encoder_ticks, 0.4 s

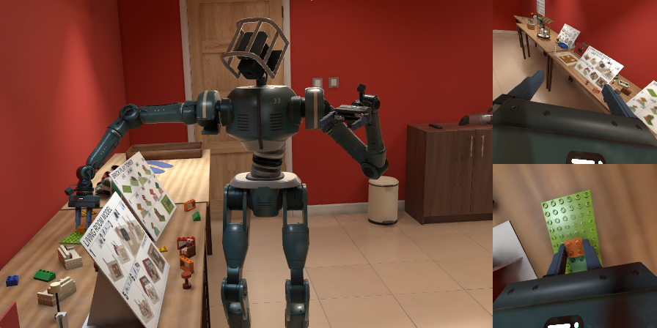R joints 47 92 -96 67 -48 33 -44, 298 -686 35, 32 -2 -95, -7 -100 0, 30. L joints 11 42 32 136 -98 75 -3, 417 281 433, 80 -56 -22, -57 -82 3, 110. Torso joints 462. Base. Camera 2034 174 672, -97 -12 -22, -11 99 -4
2588,3095,961,2816,1503,2419,1552,30,2167,2522,2415,3594,937,2898,2008,110,462,0,0,2048

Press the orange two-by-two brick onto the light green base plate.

2585,3090,958,2813,1510,2413,1548,0,2167,2522,2415,3594,936,2898,2008,110,462,0,0,2048
